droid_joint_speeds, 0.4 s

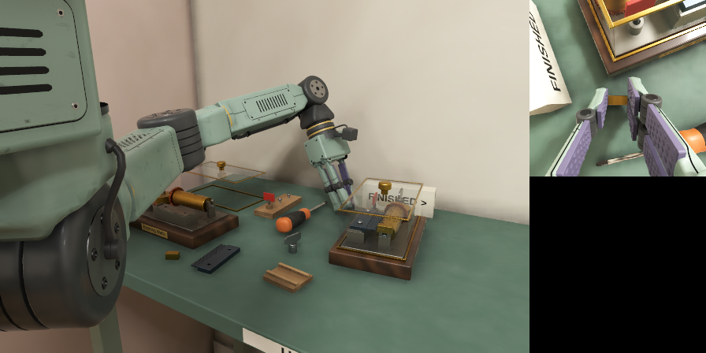R joints -31 92 82 52 66 97 87, 858 -47 856, -17 -44 -88, -93 36 0, 22. Torso joints 594. Base. Camera 80 -282 1143, 84 47 -28, 48 -88 -3

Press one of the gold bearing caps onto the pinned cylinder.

[0.00, 0.02, -0.01, 0.00, -0.01, 0.02, -0.01, 1.00, 0.000, 0.000, 0.000, 0.000]
